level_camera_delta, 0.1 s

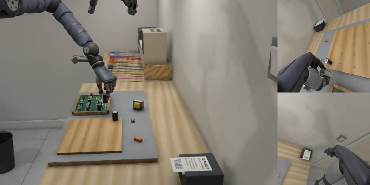R -72 57 813, 0 100 0, 96 0 -27, 96, tips 15 -12 123, 21 106 124, 4 106 125, -13 107 122, -28 104 102. L -160 466 1254, 0 100 0, -70 0 72, 11, tips 15 -28 124, 15 -64 125, 7 -45 64, -10 -42 57, -22 -41 52. Camera 585, -1 34 94, 100 2 0

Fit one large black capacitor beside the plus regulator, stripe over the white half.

R500500500 L498500511500487500489t501494499i501506498m500500500r500500500l501501501
